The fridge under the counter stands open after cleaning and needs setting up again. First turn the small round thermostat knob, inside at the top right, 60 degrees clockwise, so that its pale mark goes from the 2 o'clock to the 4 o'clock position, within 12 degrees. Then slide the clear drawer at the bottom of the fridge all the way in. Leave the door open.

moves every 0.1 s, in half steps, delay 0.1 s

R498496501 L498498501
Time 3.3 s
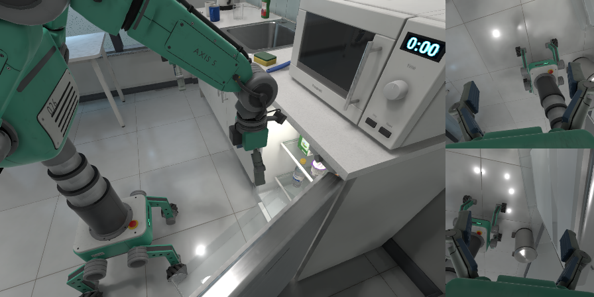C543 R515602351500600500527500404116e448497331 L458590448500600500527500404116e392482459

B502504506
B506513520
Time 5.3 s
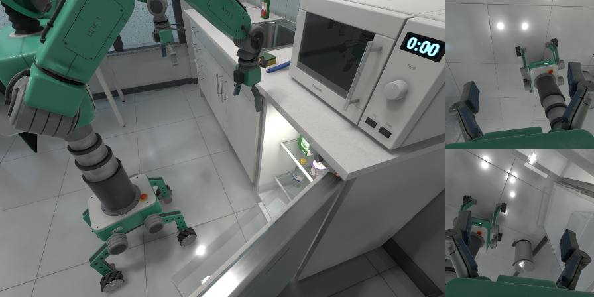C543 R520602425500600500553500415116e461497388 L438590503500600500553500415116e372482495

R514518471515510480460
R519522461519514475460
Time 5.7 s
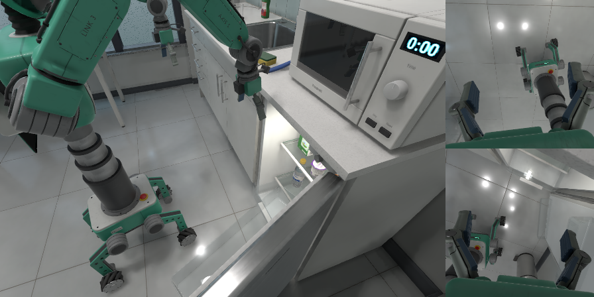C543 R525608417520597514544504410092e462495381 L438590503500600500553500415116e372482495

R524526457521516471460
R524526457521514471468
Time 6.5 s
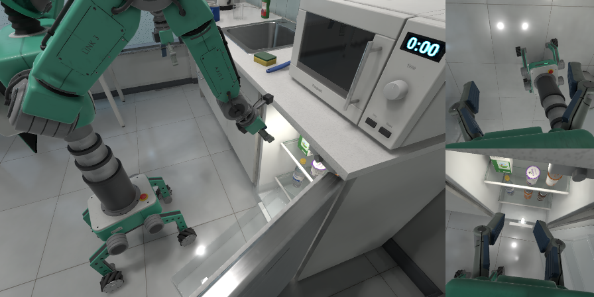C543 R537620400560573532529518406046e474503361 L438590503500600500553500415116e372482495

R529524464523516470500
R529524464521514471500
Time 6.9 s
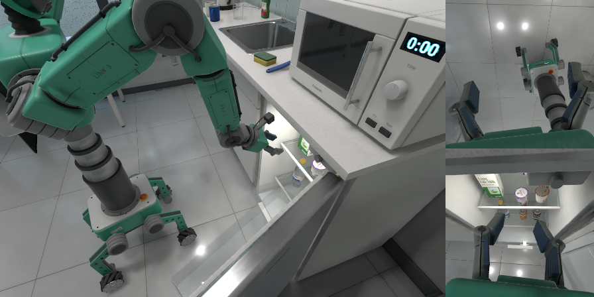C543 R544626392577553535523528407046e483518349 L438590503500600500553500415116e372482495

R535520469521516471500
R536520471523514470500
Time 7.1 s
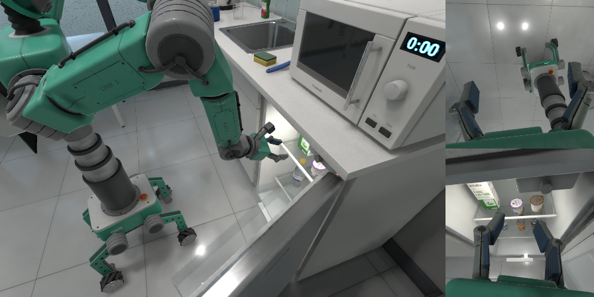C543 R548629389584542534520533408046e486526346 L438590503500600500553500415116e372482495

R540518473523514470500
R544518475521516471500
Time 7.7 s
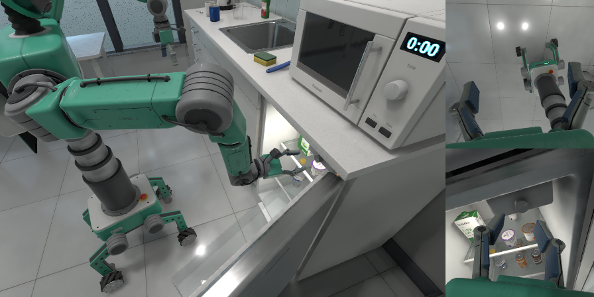C543 R564636382597506525519548414046e492551345 L438590503500600500553500415116e372482495

hold
hold
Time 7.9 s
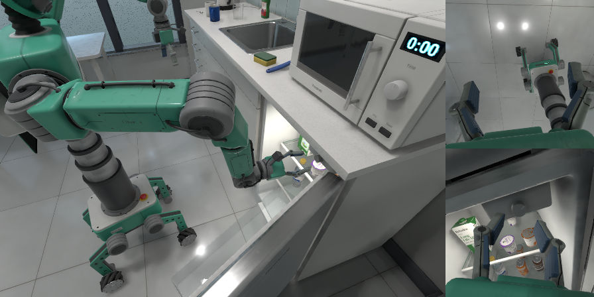C543 R564636383597505525519549415046e492553345 L438590503500600500553500415116e372482495

R498494501
R503496501499500498500
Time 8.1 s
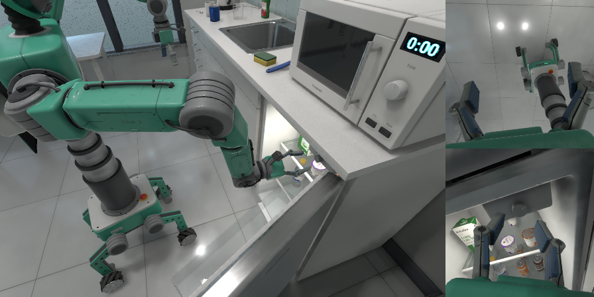C543 R564635383597505525519549415046e492553345 L438590503500600500553500415116e372482495

R521498505497496495500
R538498510494492492500
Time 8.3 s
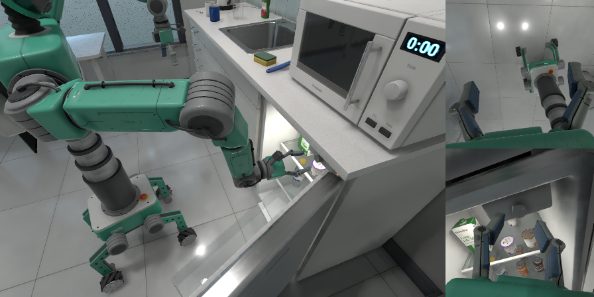C543 R567636384596503527522547414046e492554346 L438590503500600500553500415116e372482496

R547496512493490490500
R543498510493492493500
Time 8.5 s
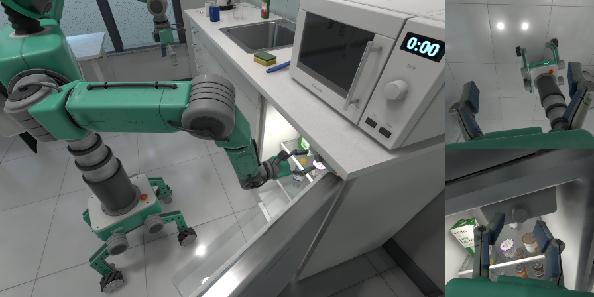C543 R573636385595501530527544414046e492556349 L438590503500600500553500415116e372482495

R533496509495496496500
R520496508
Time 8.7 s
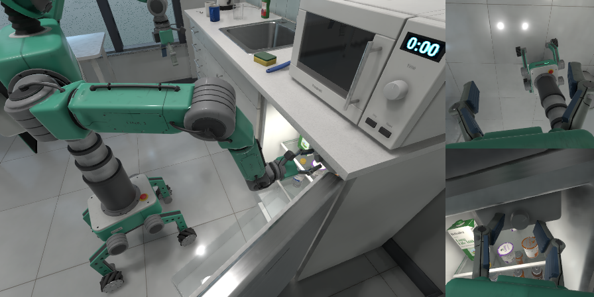C543 R576636386595500531528542414046e493558350 L438590503500600500553500415116e372482495

R509494503
hold
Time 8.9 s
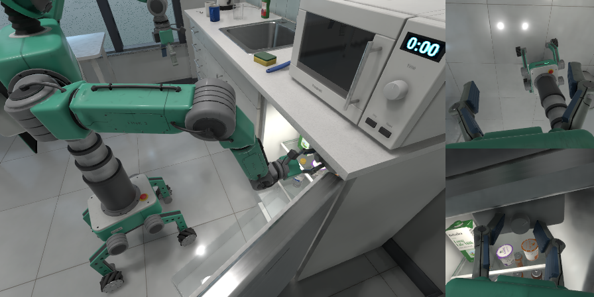C543 R577636386595500531528542414046e493559351 L438590503500600500553500415116e372482495

hold
R497494502500500500474
hold
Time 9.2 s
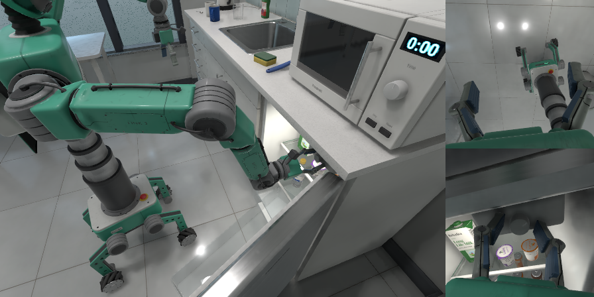C543 R577636386595500531528542414046e493559351 L438590503500600500553500415116e372482495

R498496501
R497496499
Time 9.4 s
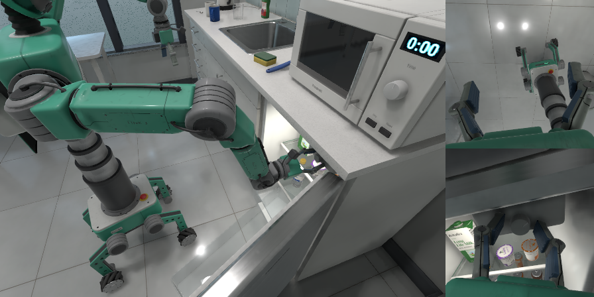C543 R577636386595500531528542414029e493559351 L438590503500600500553500415116e372482495

hold
hold
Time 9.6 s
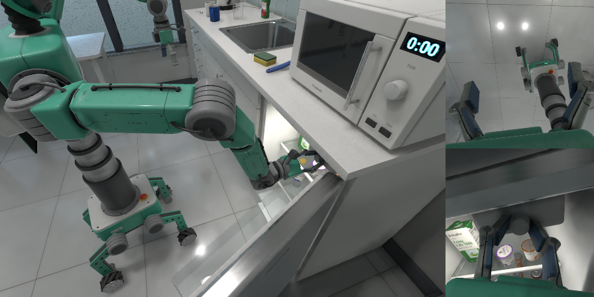C543 R577636386595500531528542414029e493559351 L438590503500600500553500415116e372482495

hold
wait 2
R497496502533500509500
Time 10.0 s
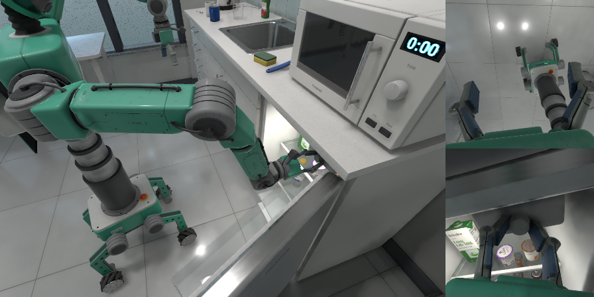C543 R577636386595500531527545415029e493559351 L438590503500600500553500415116e372482495

R497496502569500521500
R496496501589500529500
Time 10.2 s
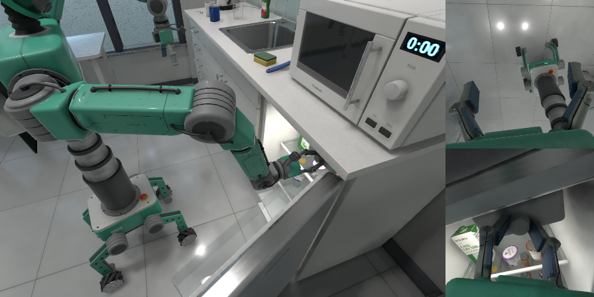C543 R577636386595500531522571433029e492560347 L438590503500600500553500415116e372482495

R496496501598498531500
R496496501594500528500
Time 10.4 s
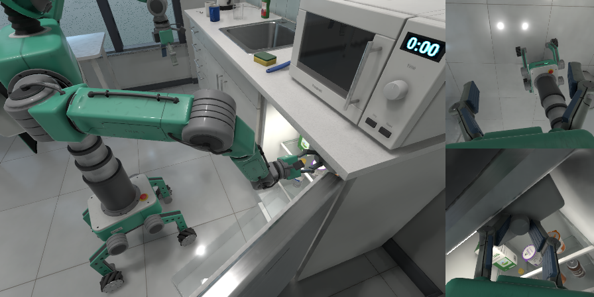C543 R577636386595500531512592463029e492562342 L438590503500600500553500415116e372482496

R497496502579500524500
R497494502548498514500
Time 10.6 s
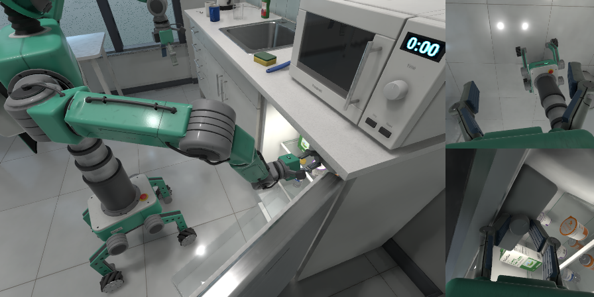C543 R577636386595500531505599484029e491564338 L438590503500600500553500415116e372482496

R497494502518498505500
hold
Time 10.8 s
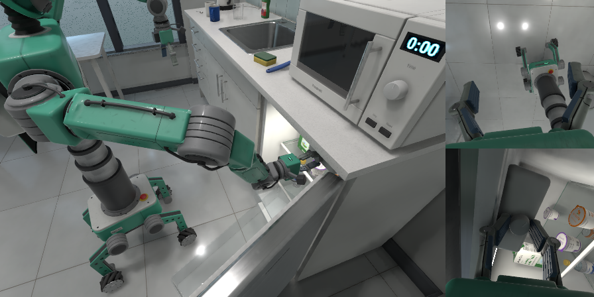C543 R577636386595500531502600492029e491565337 L438590503500600500553500415116e372482496

hold
R497494502499500498510
R497494502499500498508
hold
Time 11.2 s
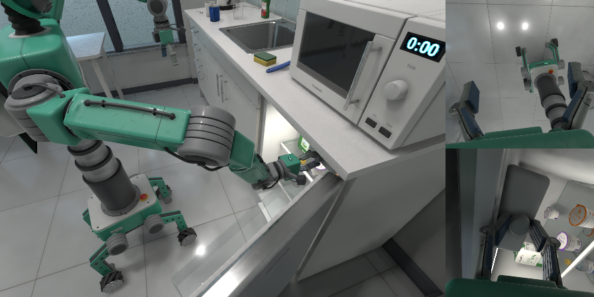C543 R577636386595500531502600492029e491564337 L438590503500600500553500415116e372482496

hold
hold
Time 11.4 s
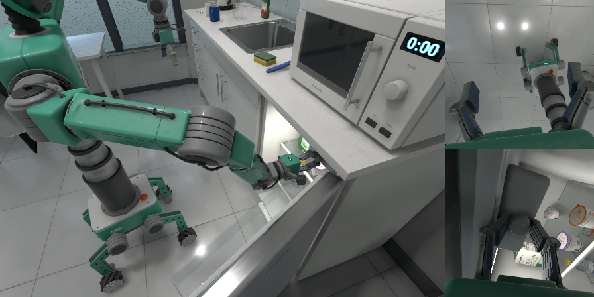C543 R577636386595500531502600492038e491565337 L438590503500600500553500415116e372482496

hold
R484496501497498499500
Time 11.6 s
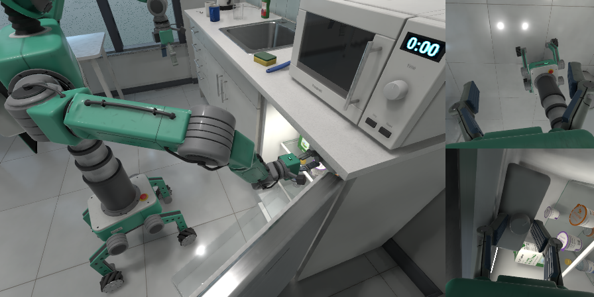C543 R577636386595500531502600492037e491565337 L438590503500600500553500415116e372482496

R460500505491496501500
R438510508481492503500
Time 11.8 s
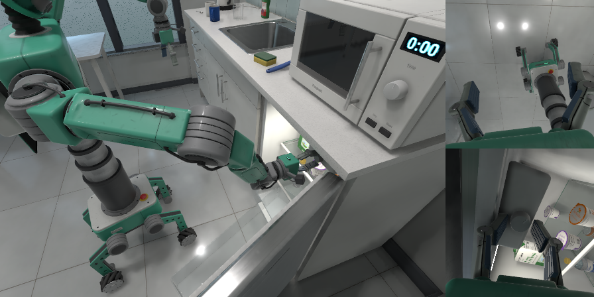C543 R573636387595502533502599489038e490563336 L438590503500600500553500415116e372482496

R423522511471488503500
R417532510466486503500
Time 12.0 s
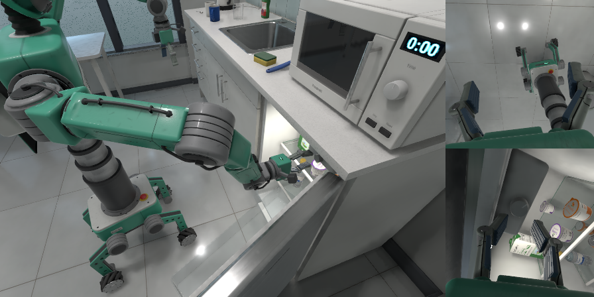C543 R563640388592508537502597476038e490561334 L438590503500600500553500415116e372482496

R416542508465486505500
R417548505462486504500
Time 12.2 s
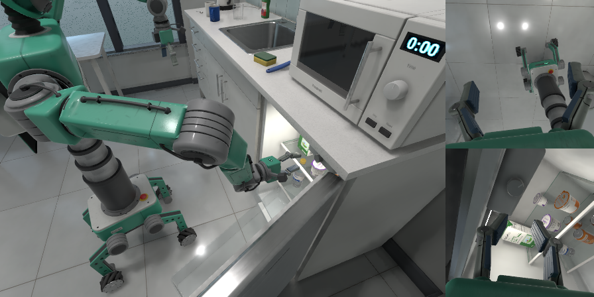C543 R554645389590515540501593463038e490559334 L438590503500600500553500415116e372482496

R418554504462484504500
R422558502465484505500
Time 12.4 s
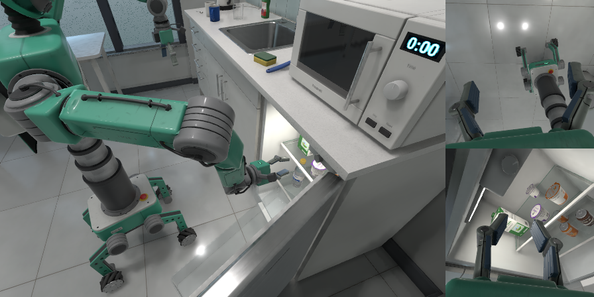C543 R545651389587522543503587450038e490559336 L438590503500600500553500415116e372482496

R423562501465486505500
R425566500463486506500
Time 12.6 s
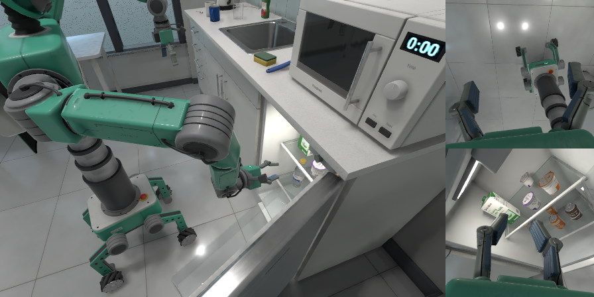C543 R537659389585529544504579439038e491561339 L438590503500600500553500415116e372482496

R427568499464486507500
R430570496466486506500
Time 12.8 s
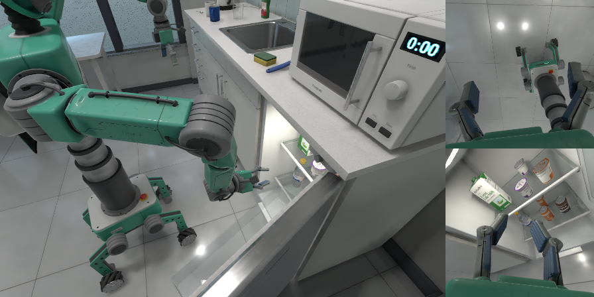C543 R532665388582536544505573432038e492563343 L438590503500600500553500415116e372482495

R433572494465486505500
R437574492465486505500
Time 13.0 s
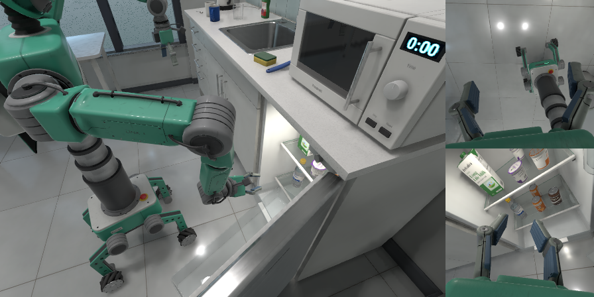C543 R523675388579544543509561421038e492567348 L438590503500600500553500415116e372482495

R438576491465486505500
R440578490463486506500
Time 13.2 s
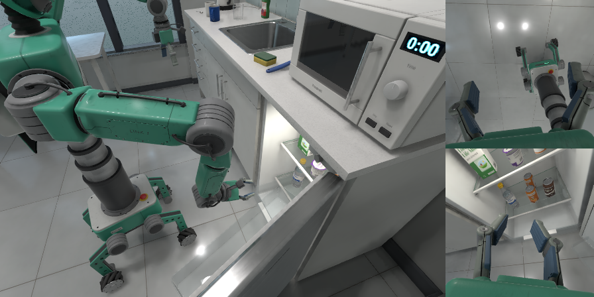C543 R518682387576549542512553416038e492572353 L438590503500600500553500415116e372482495

R442578489463486506500
R445580486463486506500
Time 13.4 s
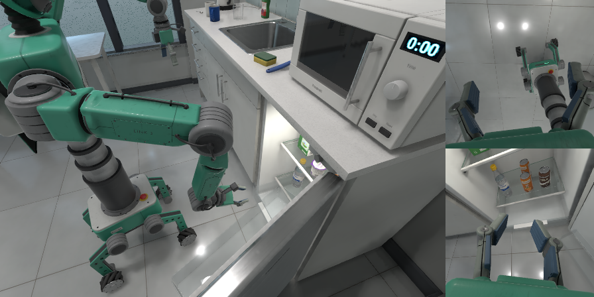C543 R512691385573556538516541410038e491577358 L438590503500600500553500415116e372482495

R447582485463486506500
R449582486466486506500
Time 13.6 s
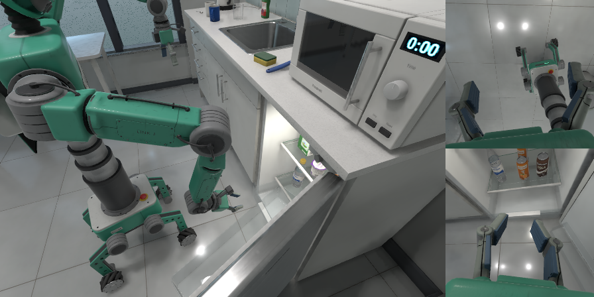C543 R506700384570563534520528406038e489584364 L438590503500600500553500415116e372482495

R453582484466486506500
R457582483465486505500
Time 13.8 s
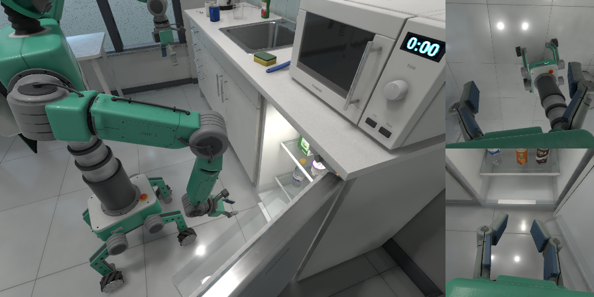C543 R501710382567568530525517405038e486591369 L438590503500600500553500415116e372482495

R462578482467488505500
R472556487475492505500
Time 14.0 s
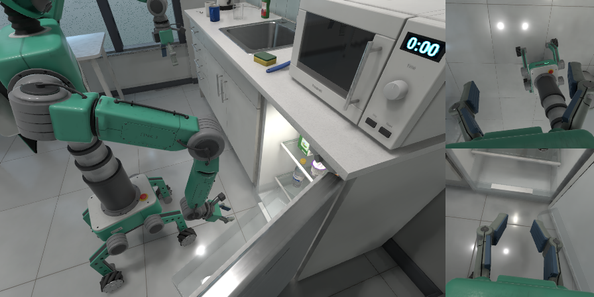C543 R496720380564573523531503405038e483597373 L438590503500600500553500415116e372482495

R487522495
R496500501
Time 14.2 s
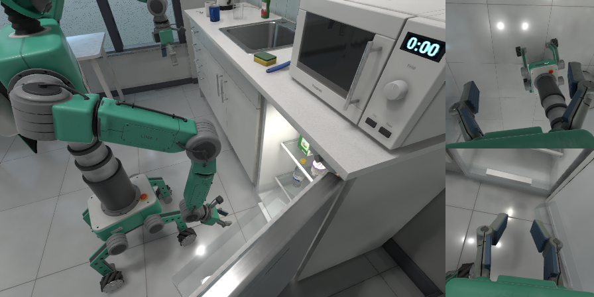C543 R496722379564574521531500405038e481600375 L438590503500600500553500415116e372482495

hold
hold
